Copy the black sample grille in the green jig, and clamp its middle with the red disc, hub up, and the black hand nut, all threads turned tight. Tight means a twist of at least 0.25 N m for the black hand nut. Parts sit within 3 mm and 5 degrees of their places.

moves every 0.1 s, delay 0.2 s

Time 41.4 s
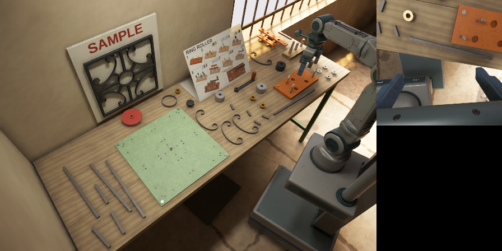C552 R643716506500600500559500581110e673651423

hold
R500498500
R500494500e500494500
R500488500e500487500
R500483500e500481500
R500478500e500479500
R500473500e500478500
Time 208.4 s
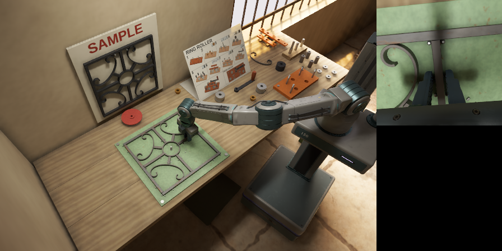C552 R501781449500600501562500422019e577694412

R500475501
R500474500
R500478500
R500486500
hold
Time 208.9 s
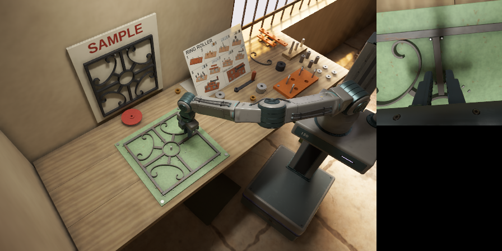C552 R501770448500600501562500422019e578688411

hold
hold
Re500496502
Re500486508
R500499501e499479514
Re499478517
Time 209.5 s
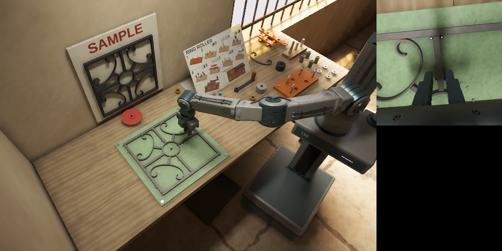C552 R501769448501600501562500422019e578685412

Re500478518
Re500480519
Re500482520
Re501484521
R500499500e501486521
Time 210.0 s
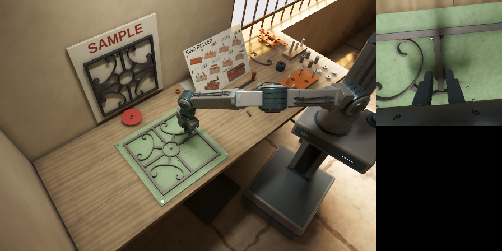C552 R502769449500600501562500422019e578675421

R500499501e501488522
Re500490522
R500500500500501500500e500492521
Re501494515
R500500500500500500500
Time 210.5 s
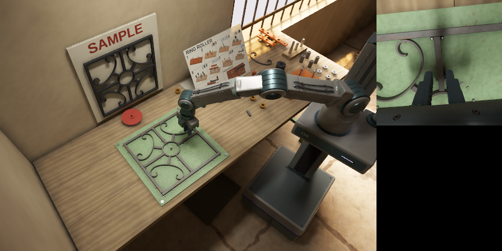C552 R501769449500600501562500422019e578669433

hold
hold
R502500501500500500525
R507499507500498500500
R513497516500495500500
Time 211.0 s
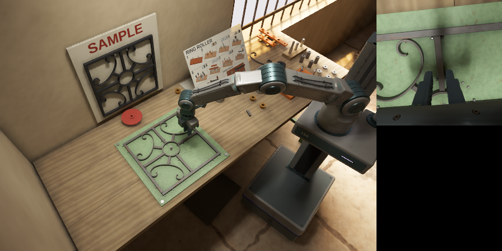C552 R501769449500600501562500421025e578668434

R523496529500491500500
R531495540500488500500
R537494547500485500500
R539493549500484500500
R540494549500485500500
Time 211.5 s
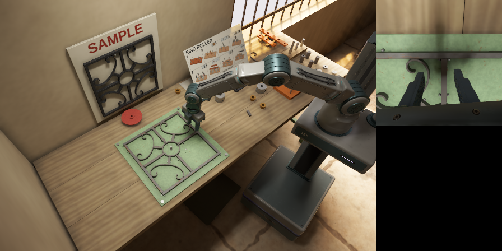C552 R512767462500600501572501431044e583656442

R540494550500485500500
R541494550500484499500e519479537
R541494550500484499500
R540494550500485500500
R540494550499485500500
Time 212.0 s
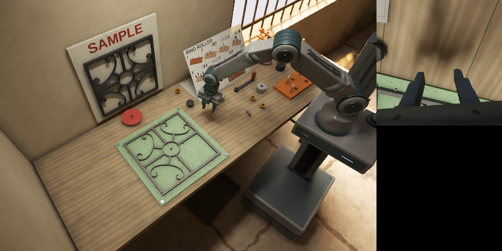C552 R533764487500600501589501454044e593644460

R540495550500484499500
R540495550500484499500
R540495549500484500500
R541495550500485500500e527494536
R541496550500485500500
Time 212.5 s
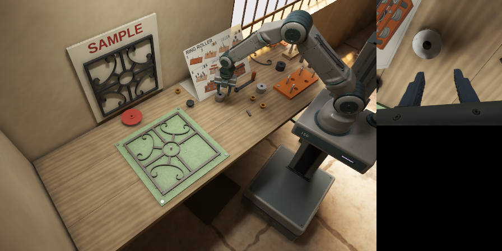C552 R554761512500600501598500481044e605638477

R540496550500485500500
R540497550500484500500
R540497550500484499500
R541498550500484499500
R540498550500484500500
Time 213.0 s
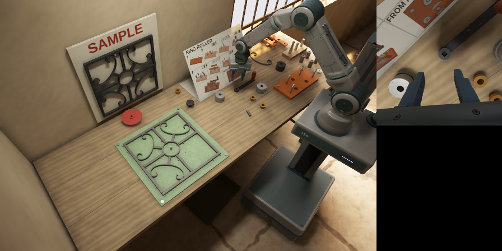C552 R576759538499600500600500509044e619637494

R541499550500485500500e530508531
R541499550500485500500
R541500550500484500500
R540499550501484500500
R540500549500485500500
